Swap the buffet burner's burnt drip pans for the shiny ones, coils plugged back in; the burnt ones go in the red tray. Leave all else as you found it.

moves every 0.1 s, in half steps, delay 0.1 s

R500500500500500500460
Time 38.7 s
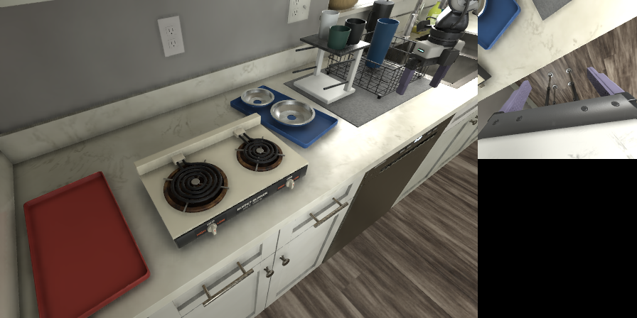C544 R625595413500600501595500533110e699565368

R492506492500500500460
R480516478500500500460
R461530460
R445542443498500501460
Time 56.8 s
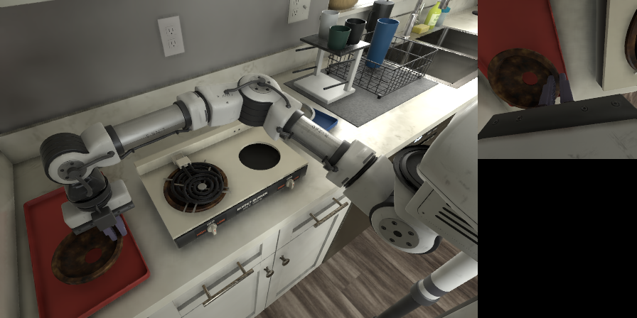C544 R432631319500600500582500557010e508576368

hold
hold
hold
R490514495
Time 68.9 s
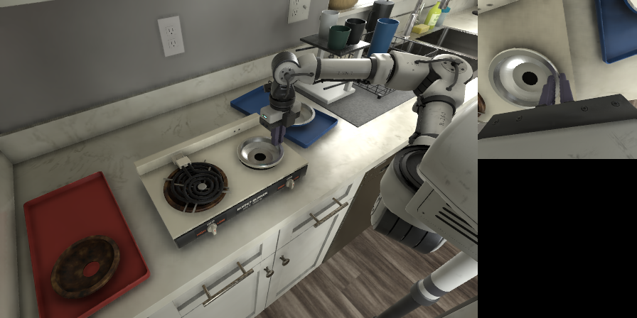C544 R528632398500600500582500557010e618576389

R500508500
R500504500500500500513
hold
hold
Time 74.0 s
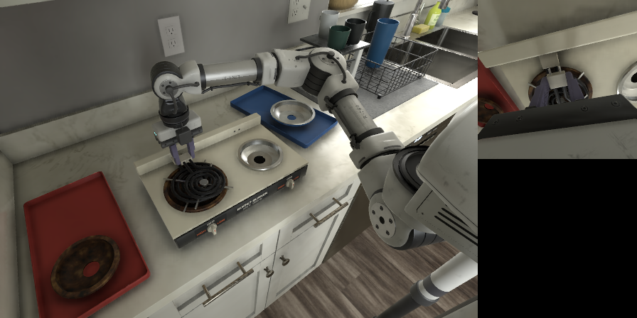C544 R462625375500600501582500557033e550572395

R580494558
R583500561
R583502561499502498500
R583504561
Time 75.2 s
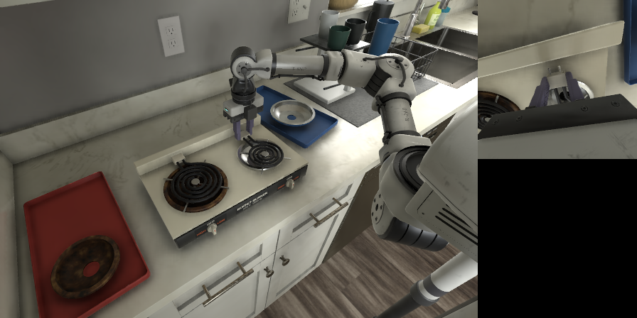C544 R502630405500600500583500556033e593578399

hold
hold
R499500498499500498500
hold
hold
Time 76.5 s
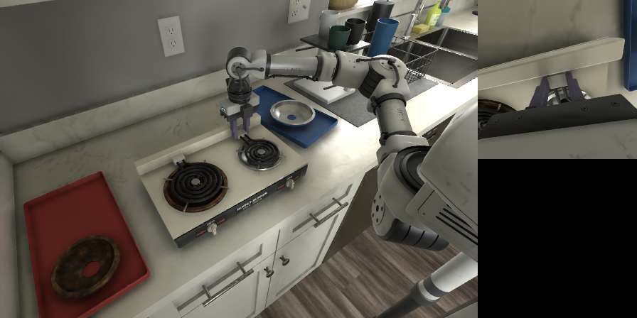C544 R499631410500600500583500556033e589579400

R492506512
hold
hold
R500502503
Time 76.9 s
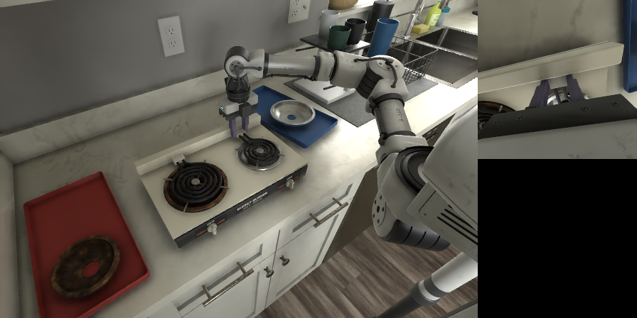C544 R499631411501600500583500556033e588579400

R503500497501502502513
hold
hold
hold
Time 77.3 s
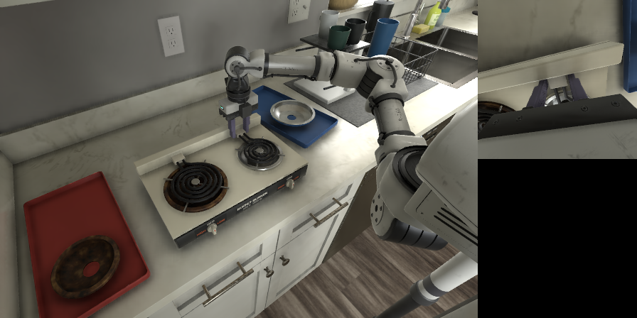C544 R499631410500600500583500556046e589579400

R499496498
R496478495
R487460490
R461456473
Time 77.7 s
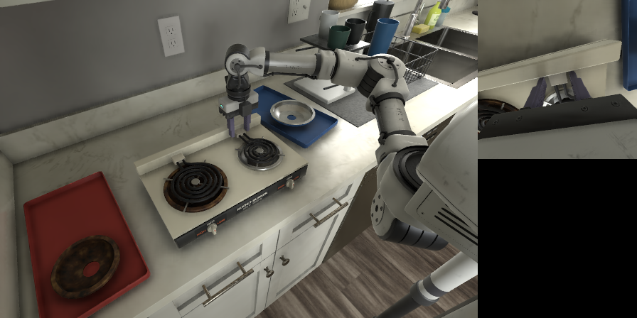C544 R498628410500600500583500556046e589578400

R430466451500498500500e433472499
R410480440
R405494437
R406500435
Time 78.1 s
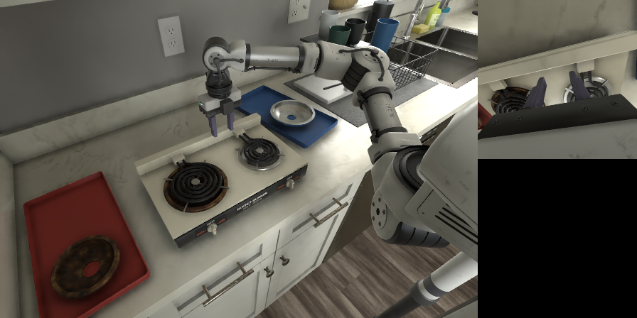C544 R481622398500600500583500556046e571573399

R409498435
R416500440
R428504451
R446510464
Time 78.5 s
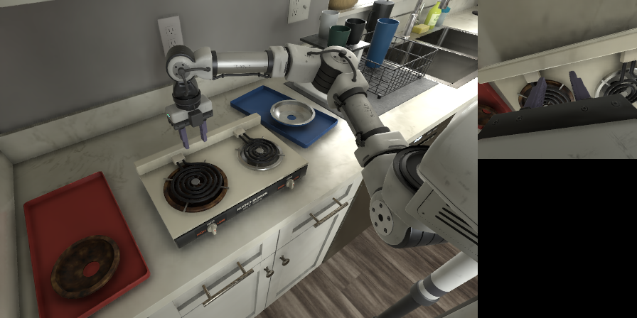C544 R465622386500600500583500556046e557572397

R464510476
R481506487500498500500
R493502495
hold
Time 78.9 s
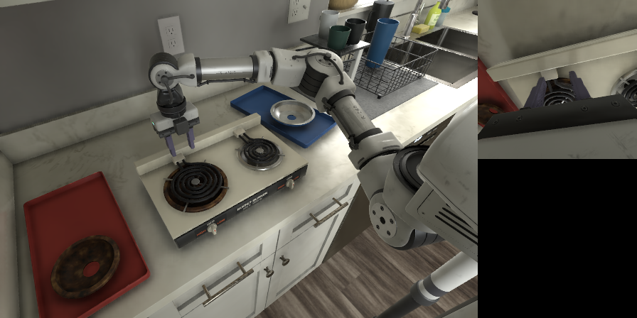C544 R459624382501600500582499557046e548573395

R500502500
hold
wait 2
R492508496
R482518491
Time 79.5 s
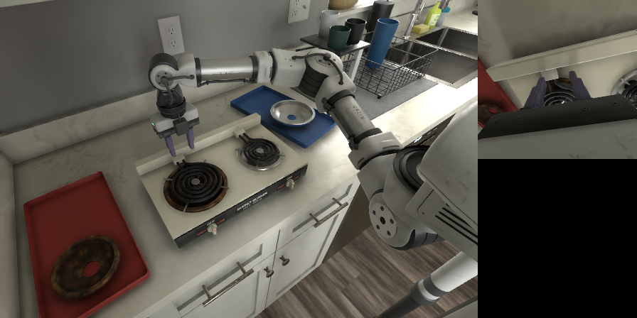C544 R458625382500600500582500557046e547574395

R479528491
R485530494
R492526496
R496520498
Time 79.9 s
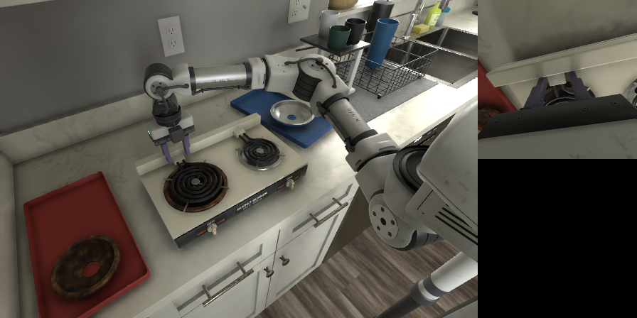C544 R455630380501600500582500557046e545576394

R500512500
hold
hold
R500500500501500502460
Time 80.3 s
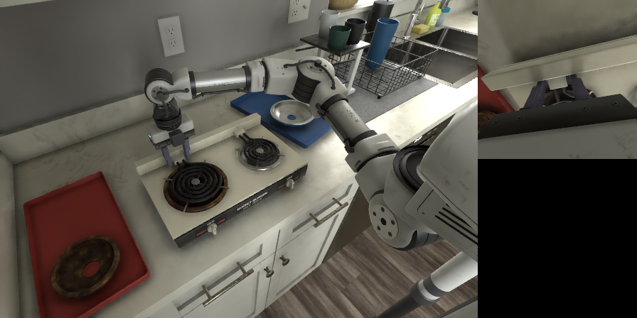C544 R455632380500600500582500557046e544577395

R499500498501500502460
R500500500500500500460
R500500500500500500460
R500500500
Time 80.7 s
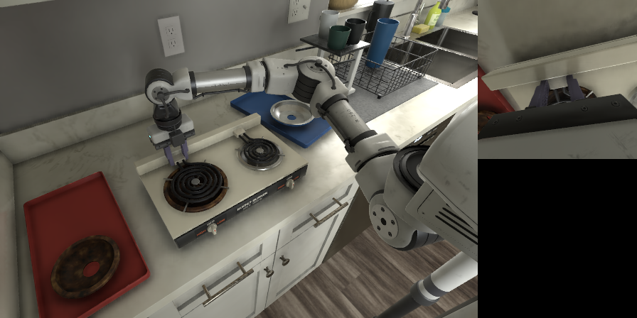C544 R455632380500600500582500557033e545577395

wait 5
R503506497
R505510493
R508512488
R510510487
R506506492
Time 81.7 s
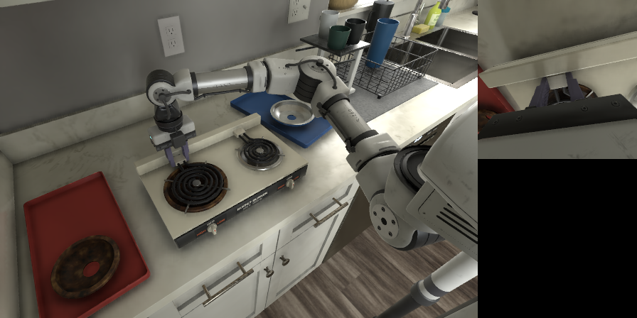C544 R456632378500600501582500557033e545577395

R503500497
R500498500
hold
hold
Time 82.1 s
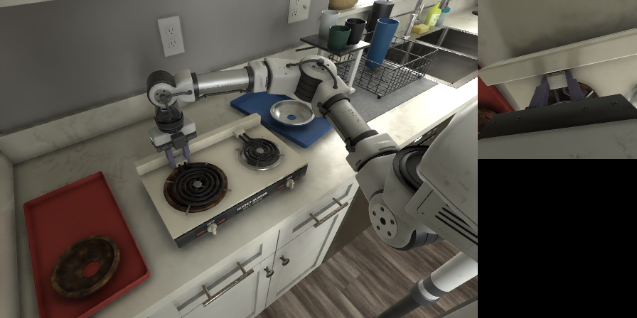C544 R456632378500600501582500557033e546577395

hold
R503498495
R506496492
R505492493
R503488497
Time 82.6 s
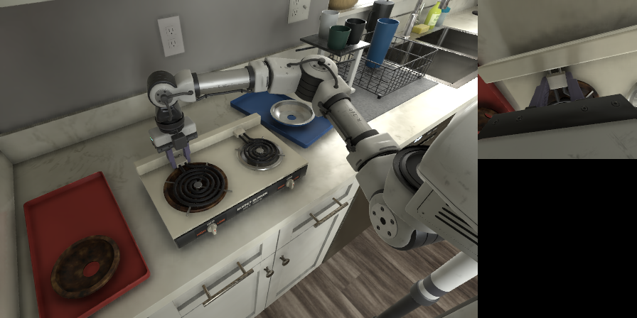C544 R457632377500600501582500557033e546577395

R502484499
R500482500
R500484500497500500500
R500490500
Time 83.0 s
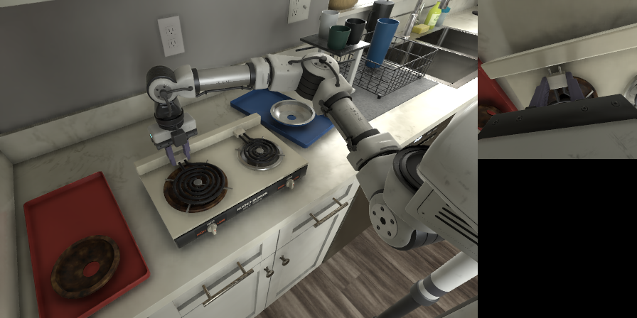C544 R457629377500600501582500557033e546575395

R500496500499500498500
hold
hold
hold
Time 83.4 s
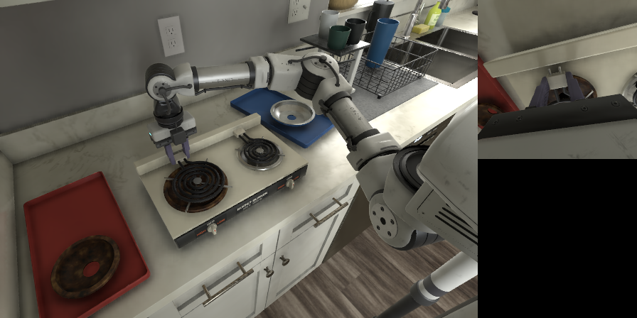C544 R457628377500600500582500557033e546575395

R510490505
R520482512
R538478520
R554482530
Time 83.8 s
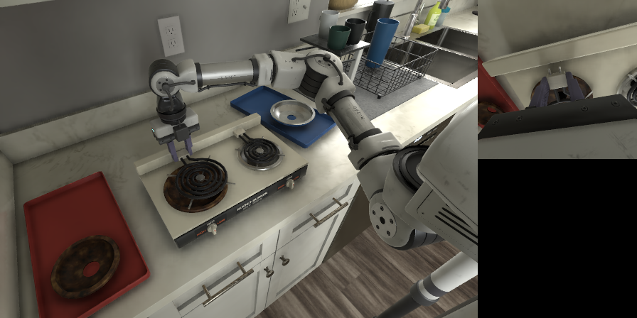C544 R460625378500600500582500557033e548574395

R574484542
R588488549
R596492555
R596496555e599496506
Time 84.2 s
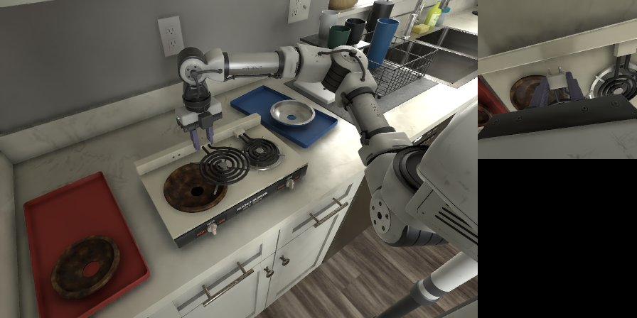C544 R478622389500600500582500557033e569573399

R591500552
R582500548
R573504543
R562508537
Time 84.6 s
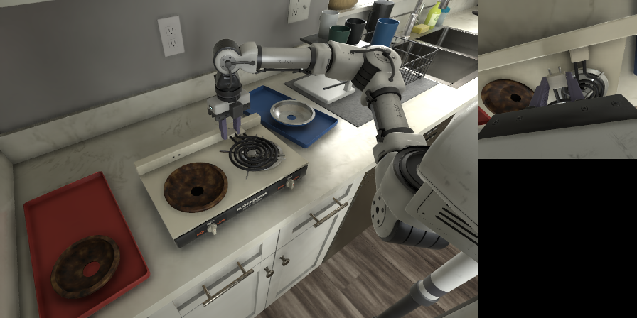C544 R496623400500600500582500557033e587573399

R548518525
R534524518
R519526510
R507520505
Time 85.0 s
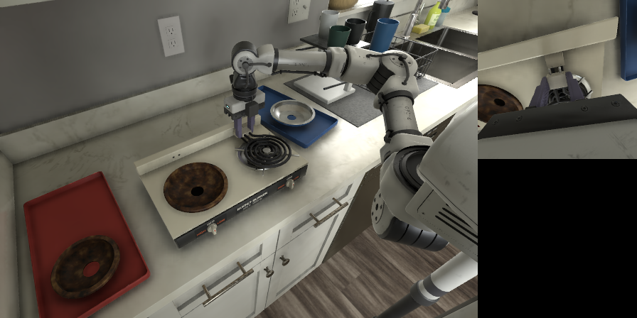C544 R504627404500600500582500557033e594576398

R501512502
R500506500500500500513
hold
hold
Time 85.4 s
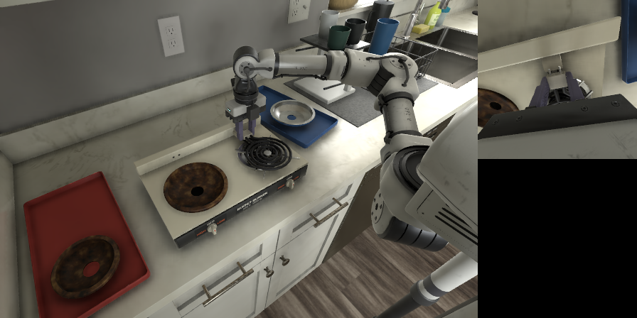C544 R504629404500600501582500557033e594577398

hold
hold
hold
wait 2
R502480496
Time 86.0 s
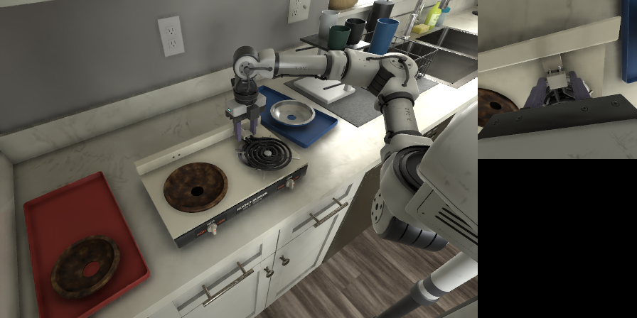C544 R504629404500600500582500557046e594577398

R502464487
R508466459
R510480428500500500477
R501486405
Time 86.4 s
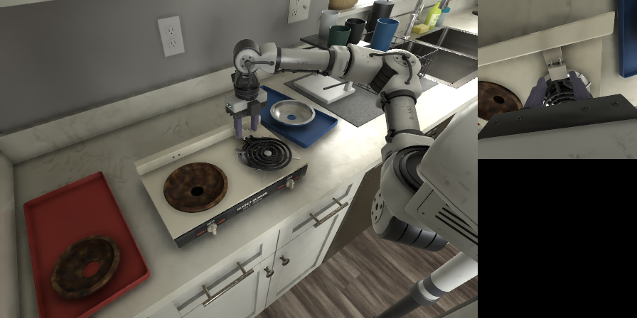C544 R504624401500600501582500557046e595575397

R485486398
R461490404
R443496417
R437510438497502500500
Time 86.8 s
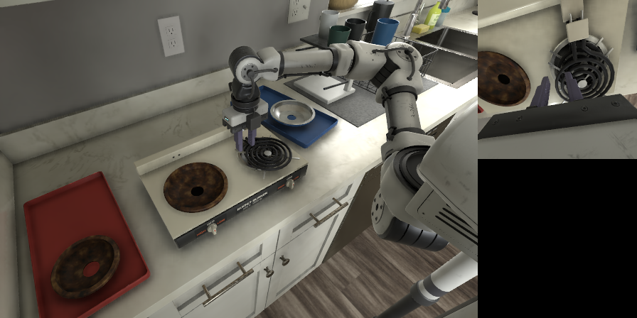C544 R500621378500600501582500557023e587569397

R441522458
R457526476e449498501
R470522486e469498500
R485514494e484502500
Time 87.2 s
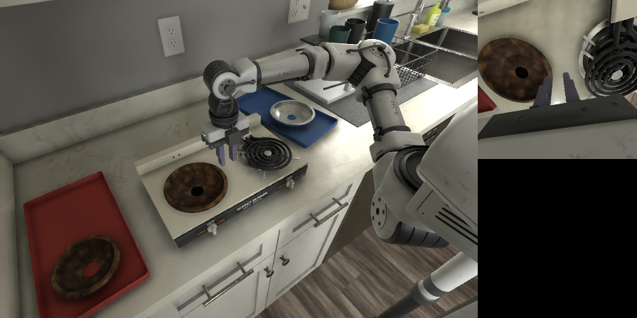C544 R490625370500600500583500556023e575569398

Re494506502
R500502500
hold
hold
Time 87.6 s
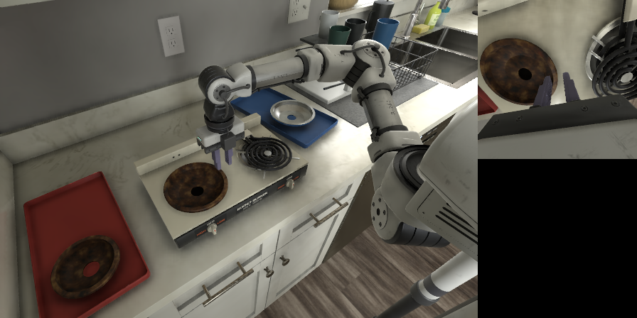C544 R488626370500600500583500556023e575569398

hold
R496516498
R492532496
R492536496
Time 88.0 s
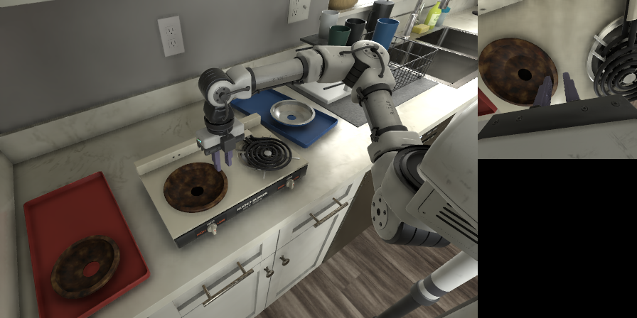C544 R488629369500600500583500556023e574570398

R496528498
R499516498
hold
hold
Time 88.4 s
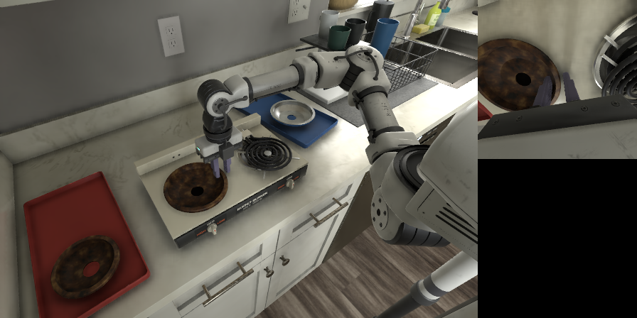C544 R487634369500600500583500556023e573573399

R500500500500500500477
hold
hold
hold
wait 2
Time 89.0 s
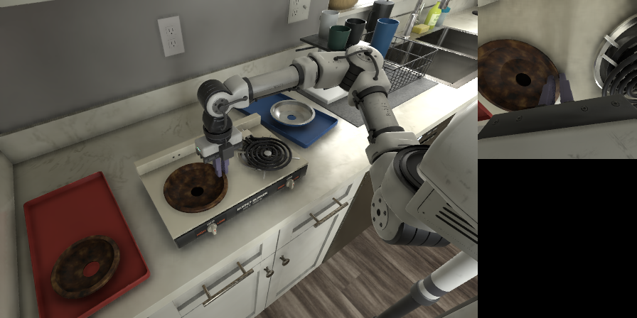C544 R487634369500600500583500556010e573573399

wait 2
R499482498
R493462495
R470450480
R446452467
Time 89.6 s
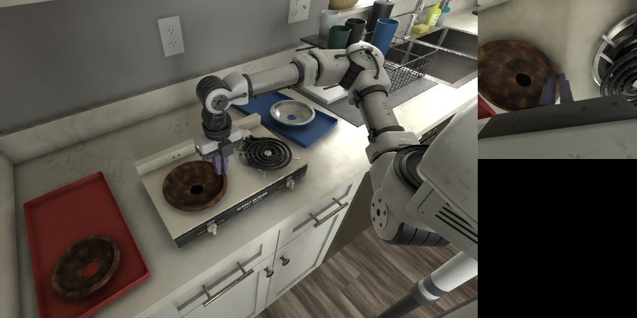C544 R486630369500600500583500556010e572571399

R423470458e407508489
R410488455e396524488
R401500458
R399502464501500502500
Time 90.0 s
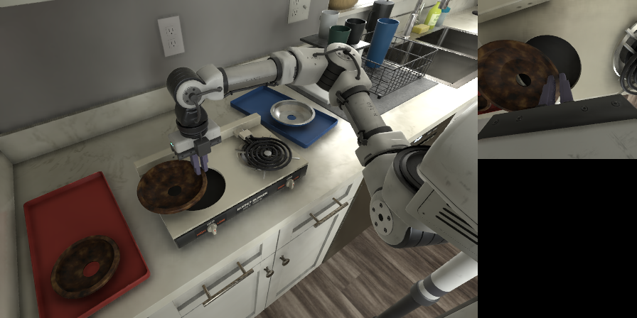C544 R469623359501600500583500556010e550571395

R399504470
R395506478
R394510490
R394514495
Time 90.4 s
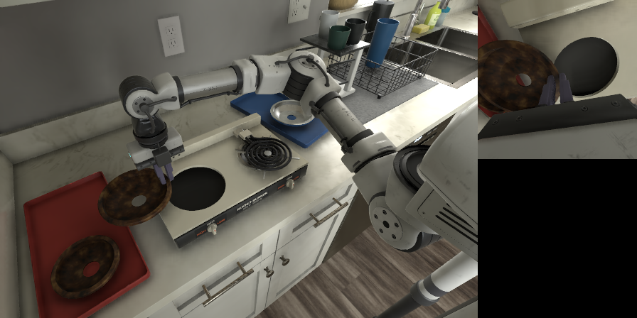C544 R448624353501600500583499556010e529573386

R398518503
R400520509
R412518514e437512444
R428516517
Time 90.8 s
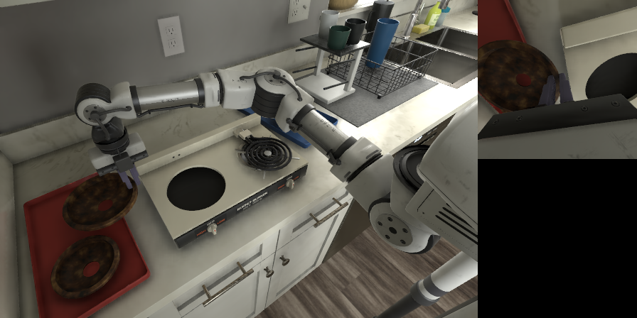C544 R427628354501600500583499556010e512578374

R446512517
R462512514
R479508510
R491502502
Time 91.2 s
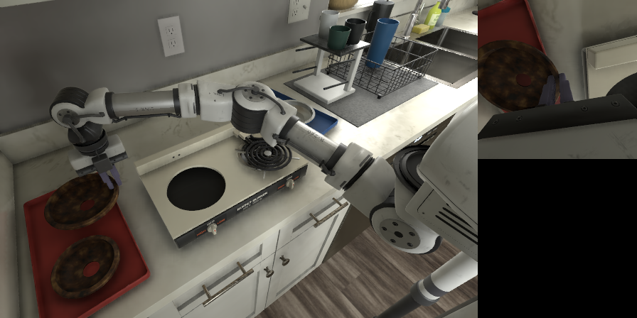C544 R416631356501600500583499556010e506580367

R498500501
hold
hold
R483502496
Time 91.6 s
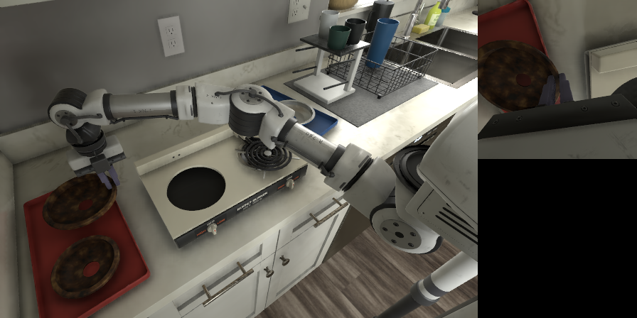C544 R416631356501600500583500556010e505580367

R468506490500500503500
R458518488
R460528489
R472534492
